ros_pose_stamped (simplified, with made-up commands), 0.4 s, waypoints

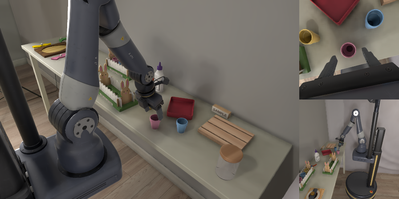R 395 46 930, 30 4 -95, 14 -99 1, 70. Base. Camera -64 -529 1501, 50 66 -56, 81 -59 2
pose: {position: {x: 0.3946, y: 0.0458, z: 0.9302}, orientation: {x: -0.986, y: -0.069, z: -0.154, w: 0.007}}
gripper: {position: 0.0703}
base: {forward: 0.0000, left: 0.0000, turn_left: 0.000}

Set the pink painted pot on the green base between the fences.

pose: {position: {x: 0.4065, y: 0.0480, z: 0.8949}, orientation: {x: -0.986, y: -0.068, z: -0.155, w: 0.011}}
